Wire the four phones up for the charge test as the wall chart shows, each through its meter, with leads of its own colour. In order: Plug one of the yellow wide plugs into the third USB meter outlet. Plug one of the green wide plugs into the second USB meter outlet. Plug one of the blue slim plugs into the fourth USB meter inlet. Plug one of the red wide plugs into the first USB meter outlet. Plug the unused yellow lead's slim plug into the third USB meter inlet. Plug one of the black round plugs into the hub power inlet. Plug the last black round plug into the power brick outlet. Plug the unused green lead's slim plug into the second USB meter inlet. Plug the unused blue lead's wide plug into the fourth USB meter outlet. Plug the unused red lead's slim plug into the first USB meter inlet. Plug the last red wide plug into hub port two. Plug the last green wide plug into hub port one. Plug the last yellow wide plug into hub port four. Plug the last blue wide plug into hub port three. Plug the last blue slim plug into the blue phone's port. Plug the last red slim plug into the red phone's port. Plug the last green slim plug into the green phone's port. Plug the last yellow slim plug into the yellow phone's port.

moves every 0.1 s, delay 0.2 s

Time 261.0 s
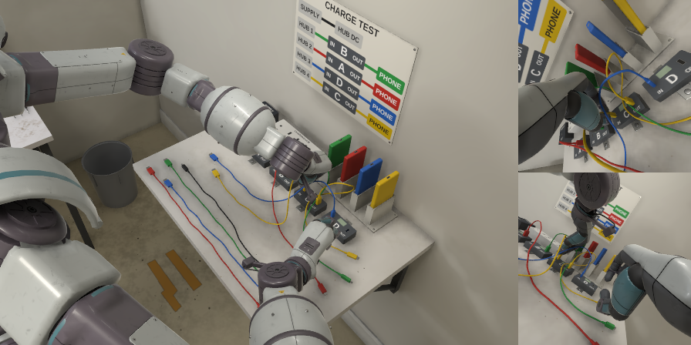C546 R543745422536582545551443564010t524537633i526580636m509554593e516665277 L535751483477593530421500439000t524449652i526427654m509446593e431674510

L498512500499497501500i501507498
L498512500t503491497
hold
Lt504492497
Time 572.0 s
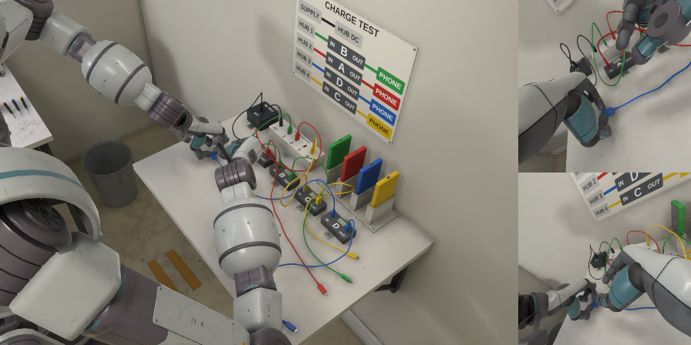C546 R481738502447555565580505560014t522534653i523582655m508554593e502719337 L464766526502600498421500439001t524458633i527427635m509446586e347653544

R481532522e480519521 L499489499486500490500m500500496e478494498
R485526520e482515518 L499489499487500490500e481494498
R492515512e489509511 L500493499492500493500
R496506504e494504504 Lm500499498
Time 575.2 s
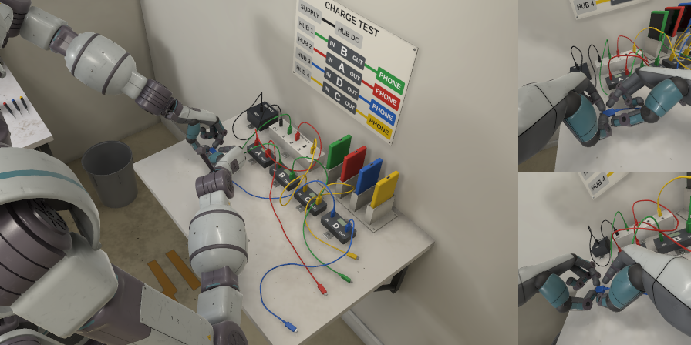C546 R469758516450549571584508554013t521534653i523581655m508554592e480735348 L464758524521594474421501439001t524458633i527428635m509445578e334650542

Rt500504500i500495500
Rt500504500i501495500
Rt500499500
Rt500507498i501492498m500500499
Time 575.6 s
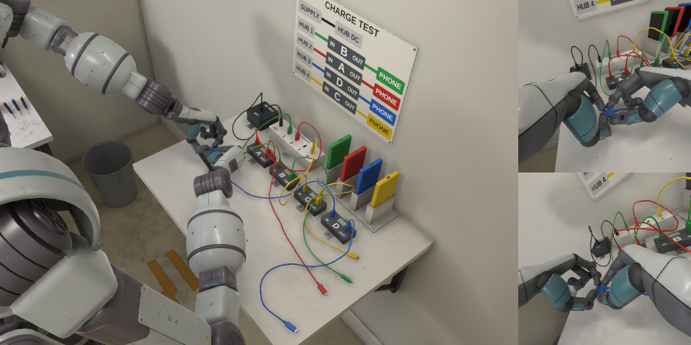C546 R468757516450549572584508553005t522540653i524575655m508554593e479735348 L464758524521594474421501439001t524458633i527428636m509445578e334650542

Rt501515496i502485495m500499496
Rt502520494i503481493
Rm500500496
Rt502519494i503481493m500500496
Rm500500496
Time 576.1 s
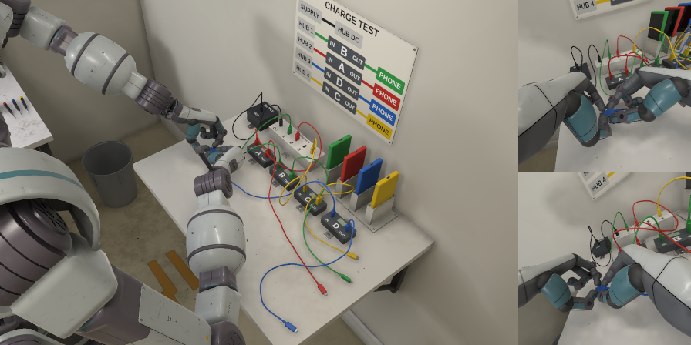C546 R468757516450549572584508553001t521542653i524572655m508554590e479735348 L464758524521594474421501439001t524458633i527428636m509445578e334650542

Rm500500496
Rt505518494
Rt506518494
Rt507518494
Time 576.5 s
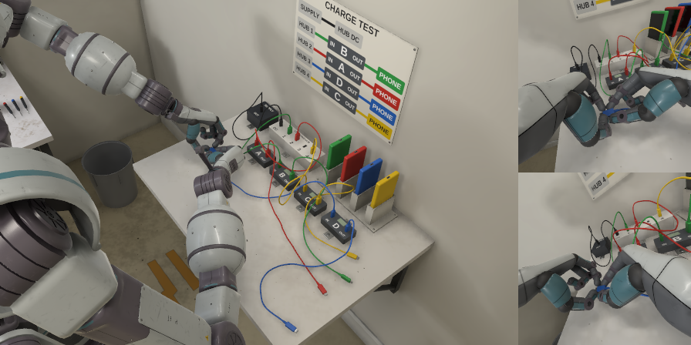C546 R468757516450549572584508553001t521542653i524572655m509554585e479735348 L464758524521594474421501439001t524458633i527428636m509445578e334650542

Rm500500499
hold
hold
hold
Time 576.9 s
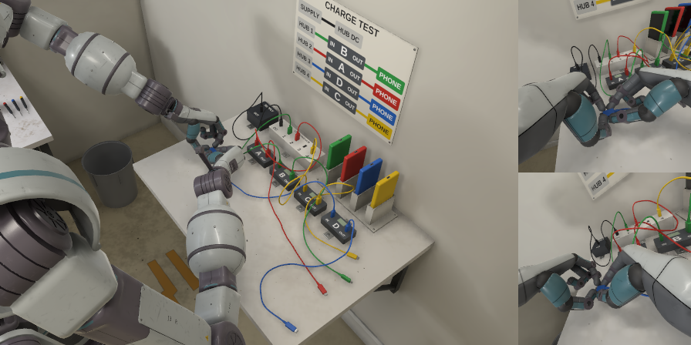C546 R468758516450549572584508553001t524542653i524572655m509555584e479735348 L464758524521594474421501439001t524458633i527428636m509445578e334650542

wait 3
Lt501496499i501504498
Lt500501500i500501500
L500500500i500499500
hold
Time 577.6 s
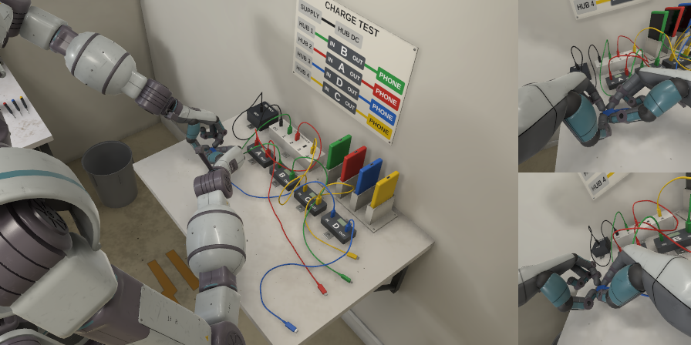C546 R468758516450549572584508553001t524542653i524572655m509555583e479735348 L464758524521594474421501439001t524458633i527427636m509445578e334650542

Lt500502500i500498500
Li500498500
Lt500507501i499495500m500500501
Lt501511503i499492500m500501507
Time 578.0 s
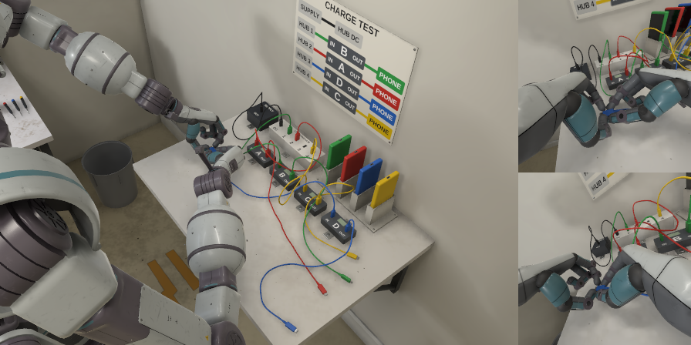C546 R468757516450549572584508553001t525542653i524572655m509555583e479735348 L464758524521594474421501439003t524459632i527426636m509445578e334650542

Lt501511502m500502509
Lt501509501m500501509
Lt501508501i500500499m500500507
Lm500499505
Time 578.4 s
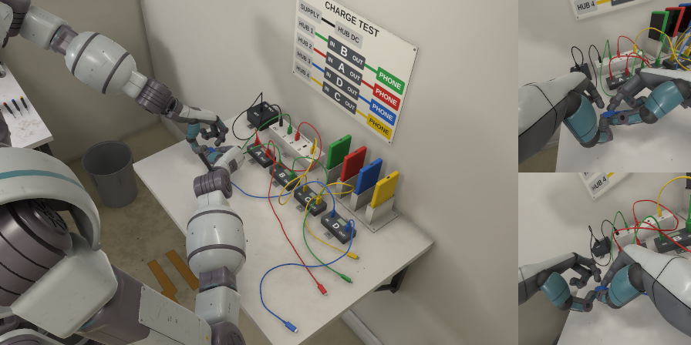C546 R468758516450549572584508553002t525540653i524571655m509555583e479735348 L464758525521594474421501439013t524465632i526418636m509446586e334650542

L499500498t501506501
L499499498
L497494502498500499500t502505501m500500501
L492485508494500496500
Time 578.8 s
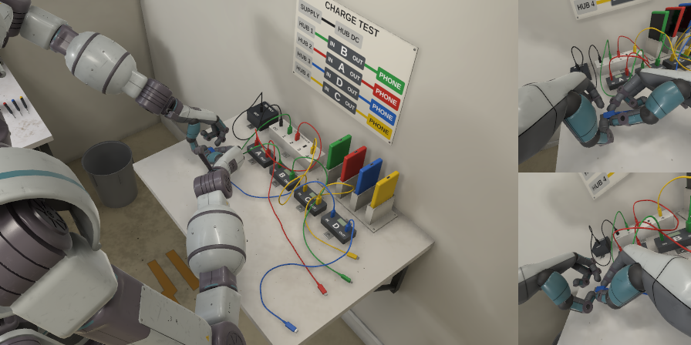C546 R468757516450549572584508553003t525539653i524570654m509554583e479735348 L464758525521594474421501439015t524467631i526419635m509446592e334650542

L486479517492500493500t501501501
L480478525490500492500t499495499
L482484523491500494500t499494499
L491491514t499496500
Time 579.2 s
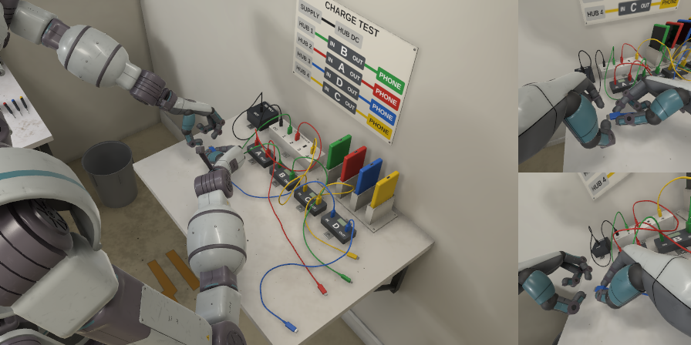C546 R468757516450549572584508553002t526540653i524571655m509554583e479735349 L461752528527590466421501439018t525471633i526419635m509446593e328647542

Lt500498501
L501501500500500500500
hold
hold
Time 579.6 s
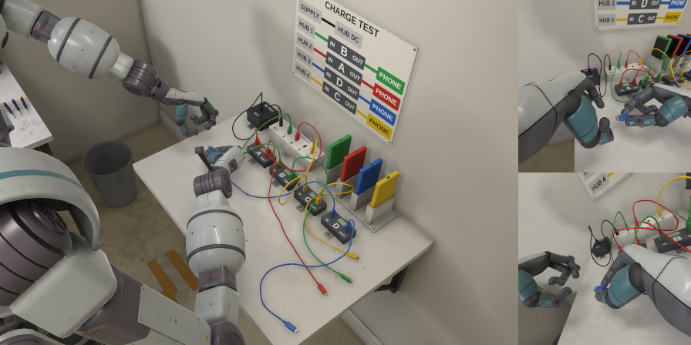C546 R468758516450549572584508553002t526540653i524571655m509554583e479735349 L458749533531587461421500439013t524466633i526419635m509446593e323642541

hold
hold
R508483497494499496500
R516466495489498492500
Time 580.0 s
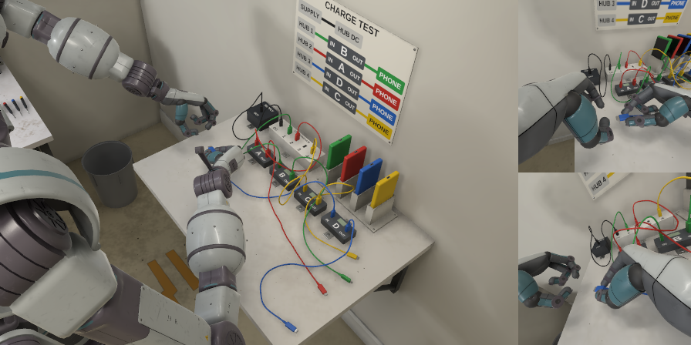C546 R468757516450549572584508553002t526540653i524571655m509554583e479735349 L457749533531587461421501439013t524465633i526419635m509446593e323642541

R522452495485497489500e551464516
R521455494483497488500e551460521
R522452495483497487500e548457525
R523454495483496488500
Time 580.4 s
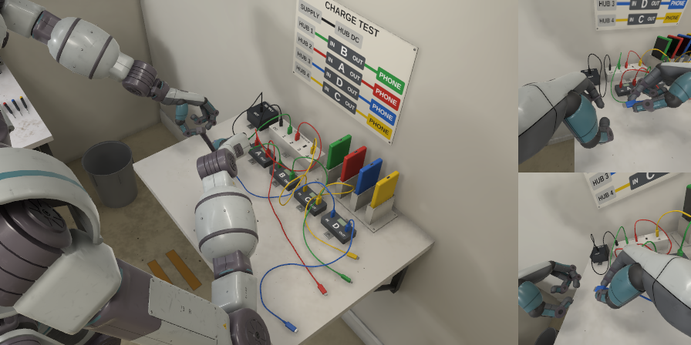C546 R476742514457567561584506554002t527540653i524571655m509554583e495724354 L458749533531587461421501439013t524465633i526419635m509446593e323642541

R527460498483496488500
R531468502482496488500
R536478507482496487500
R542486511483497487500e523458534
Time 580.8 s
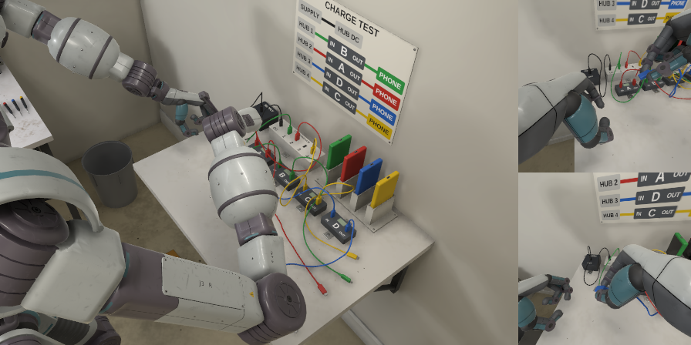C546 R487727512467585542583504556002t527540653i524571655m509554583e509708365 L457749533531587461421501439013t524465633i526419635m509446593e323642541

R545494513483497488500e519460533
R546496515483497488500e514462534 L498499499501500499500
R547497515483497487500e509465534 L489492495506501498500
R547498515484497487500e505466534 L477485491511502496500
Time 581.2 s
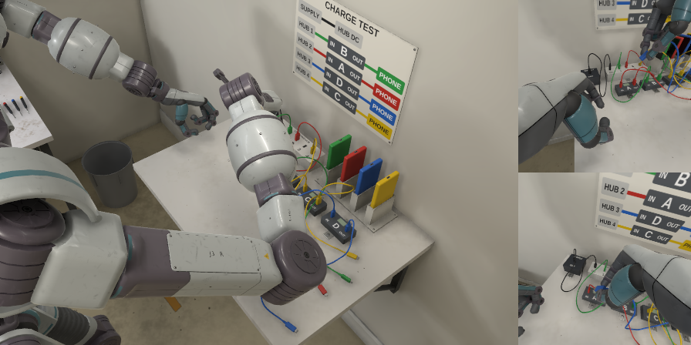C546 R506724516482596519581504559002t527540653i524571655m509554583e517692378 L457749533531587461421501439013t524465633i526419635m509446593e322643540

R546498515484497487500e502467534 L468479489516502494500
R545499515484497487500e499468536 L465478489518502493500
R543502514484498487500e495471536 L471480492518502493500
R540508513485498487500e491476536 L480484499518503493500
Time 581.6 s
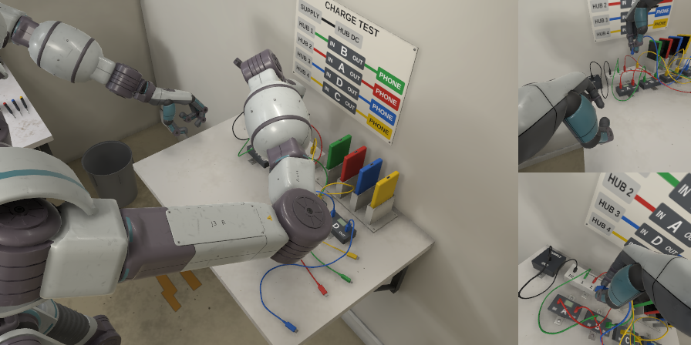C546 R523724521496600498579504561002t527540653i524571655m509554583e518681389 L448743530535590476420515442013t524465633i526419635m509446593e310644536

R530520512485497487500 L493489508518503492500
R518533509485497487500 L503494516518503493500
R506542506486497488500 L514498523518503493500
R500543503489498490500 L520499529518503493500
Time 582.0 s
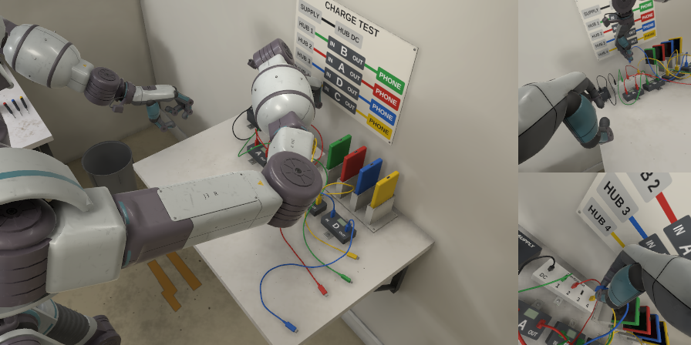C546 R539729524513596476578505563002t527540653i524571655m509554583e515671403 L442736532544590498421538452013t525465633i526419635m509446593e298641530

R498537501493498494500 L521501528517502493500
R498528500e491508506 L519501524514502494500
R499514500 L512501513509501497500
hold
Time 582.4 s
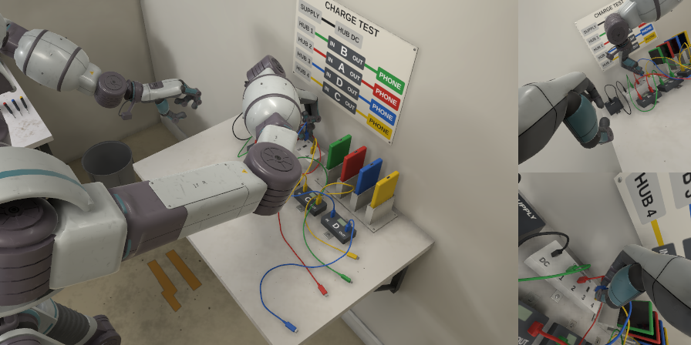C546 R540744525524590463577506564002t527540653i524571655m509554583e506675413 L449736544552584518423555466013t525465633i526419635m509446593e302646532

L500500500
hold
hold
hold
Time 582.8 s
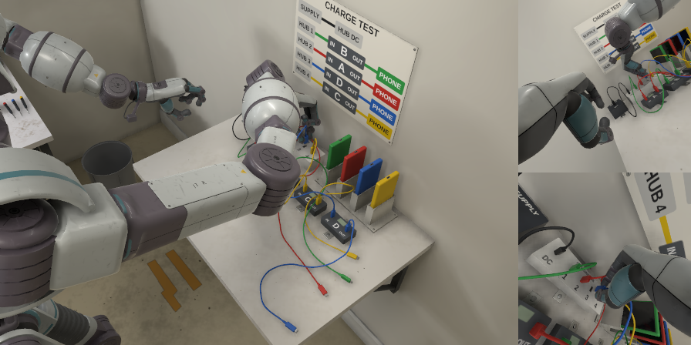C546 R540746525524590463577505564002t527540653i524571655m509554583e505675414 L451736546553582522424558470013t525465633i526419635m509446593e305648533

hold
hold
R501502501501499502500
R501504502501497504500
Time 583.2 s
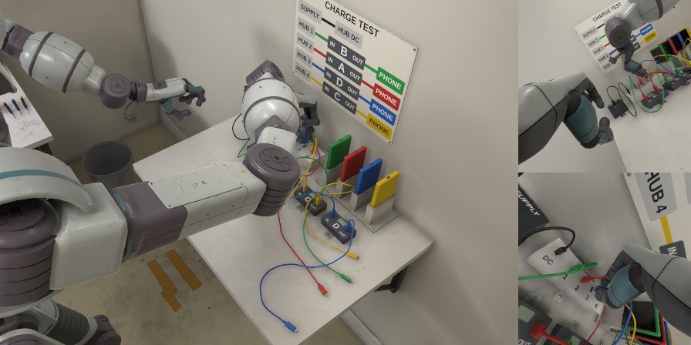C546 R540746525524590464577505564002t527540653i524571655m509554583e505676414 L451736546553582522424557470013t525465633i526419635m509446593e305648533

R501505501
R500505500500499502500
hold
R499502500
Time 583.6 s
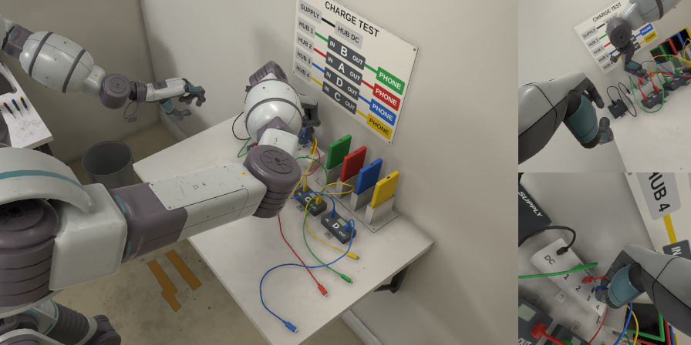C546 R540748525522591465575507566002t527540653i524571655m509554583e506676413 L451736546553582522424557470013t525465633i526419635m509446593e305648533

R498502499
R498502498
R498502497
R498501498
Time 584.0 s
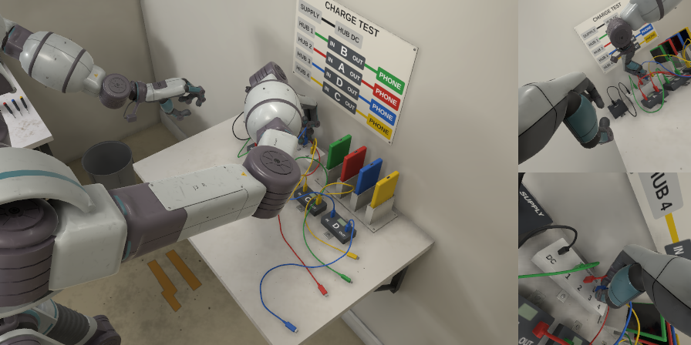C546 R539748525522591465575508566002t527541653i524571655m509554583e506677413 L451736546553582522424557470013t525465633i526419635m509446593e305648533

R498501499500497500500
R499501500500495500500
R500502500500496500500
R502502501
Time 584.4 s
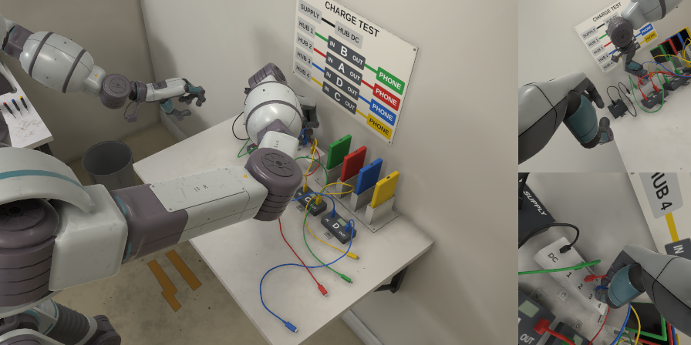C546 R539748525523591466572507569002t527541653i524571655m509554583e507677411 L451736546553582522424557470013t525465633i526419635m509446593e305648533

R503503502499505500500
R503503502499510500500
R501503501500506500500
R500503499500499500500
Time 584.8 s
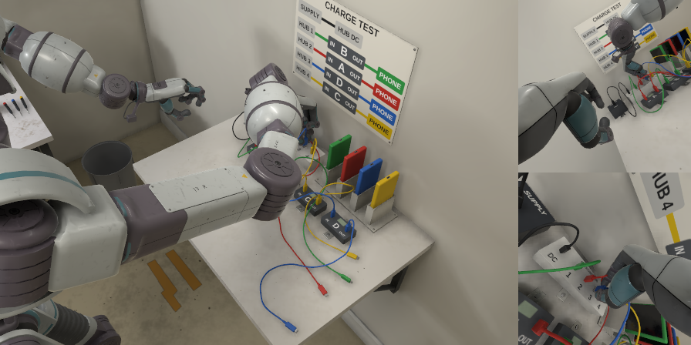C546 R540749525522591465574508566001t527541653i524571655m509554583e506677412 L451736546553582522424557470013t525465633i526419635m509446593e305648533

R501503498500497500500
R501503499500498500500
hold
hold
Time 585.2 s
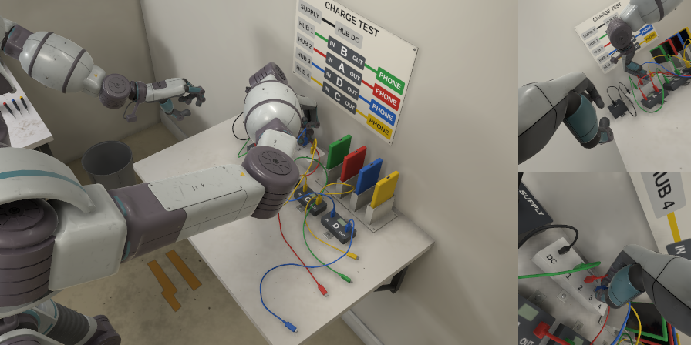C546 R540749525521591465575508566001t527541653i524571655m509554583e505677413 L451736546553582522424557470013t525465633i526419635m509446593e305648533

hold
hold
hold
hold
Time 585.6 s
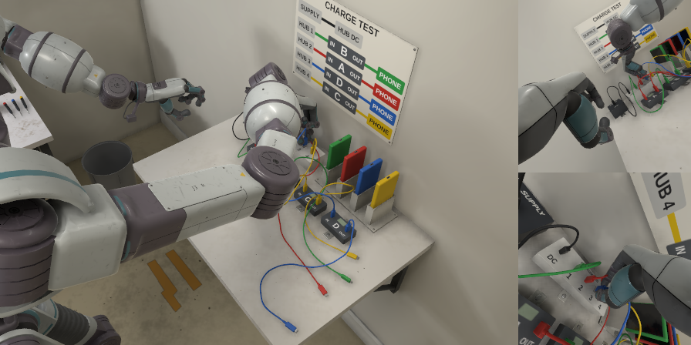C546 R539749525522591465575508566001t527541653i524571655m509554583e505677413 L451736546553582522424557470013t525465633i526419635m509446593e305648533

hold
hold
hold
hold
hold
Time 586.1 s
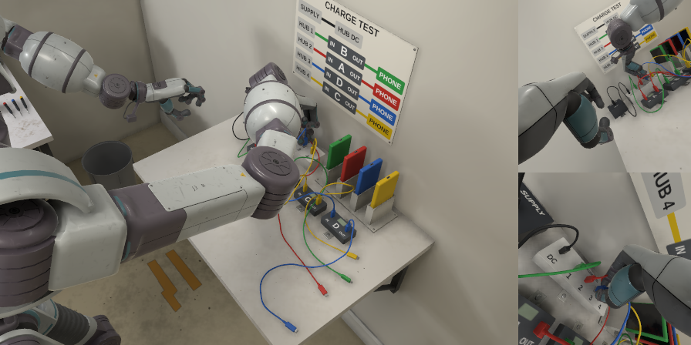C546 R540749525522591465575508566001t527541653i524571655m509554583e505677413 L451736546553582522424558470013t525465633i526419635m509446593e305648533

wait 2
R501503499t500519494
R501503498500501500500t498519493
R500504498500502500500t497520493
R500504498500504500500t497520493
R499505498t498519494
R499507498
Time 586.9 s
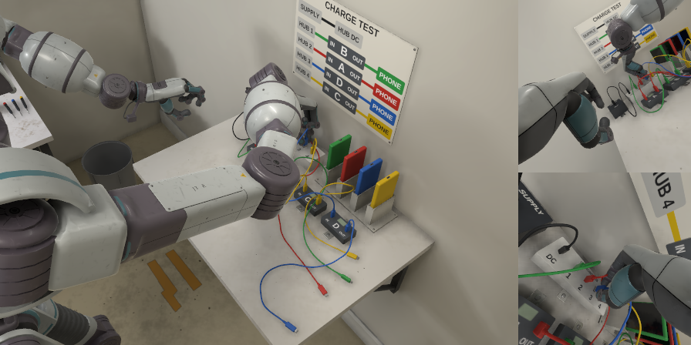C546 R540749525521591465575508565001t524542653i524572655m509554583e505677413 L451736546553582522424558470013t525465633i526419635m509446593e305648533

hold
R499506497
hold
hold
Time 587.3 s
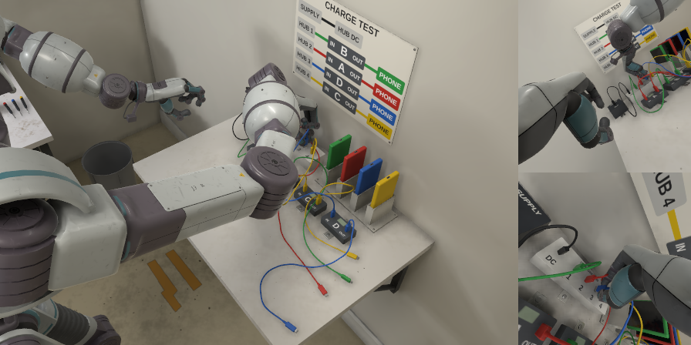C546 R539749525521591465577507563001t522543652i524573655m509554583e504678413 L451736546553582522424558470013t525465633i526419635m509446593e305648533

hold
R499505498499502501500
R499504499499504501500
R499504499499506500500
